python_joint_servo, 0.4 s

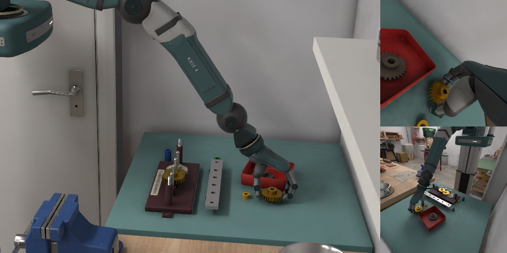R joints 1 94 51 -2 0, 744 7 20, 0 0 -100, 100 -2 0, 50, tips 15 13 124, 21 78 125, 4 78 125. Torso joints 936. Camera 639 -1455 775, -7 93 -37, 100 9 3
arm.servo_j([0.012, 1.647, 0.883, -0.037, 0.005])
arm.gripper.move(0.050)
arm.move_thumb(0.015, 0.013, 0.124)
arm.move_index(0.021, 0.078, 0.125)
arm.move_middle(0.004, 0.078, 0.125)
torso.move(0.936)

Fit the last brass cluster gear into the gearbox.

arm.servo_j([0.011, 1.647, 0.884, -0.038, 0.005])
arm.gripper.move(0.032)
arm.move_thumb(0.016, 0.031, 0.122)
arm.move_index(0.020, 0.067, 0.124)
arm.move_middle(0.004, 0.072, 0.125)
